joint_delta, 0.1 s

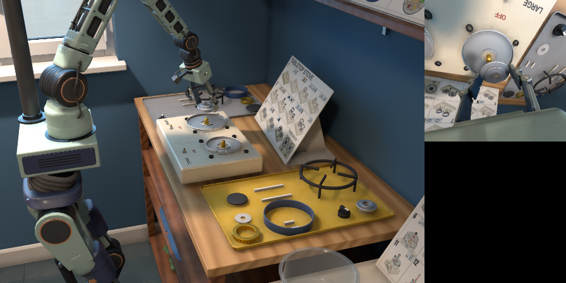R joints -26 30 0 111 7 19 -13, 527 252 974, 30 19 -93, -53 85 0, 73. Torso joints 415. Base. Camera 47 -1409 1667, 26 86 -44, 96 -29 -1

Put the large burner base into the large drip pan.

R497492487523501492515490 B500500500
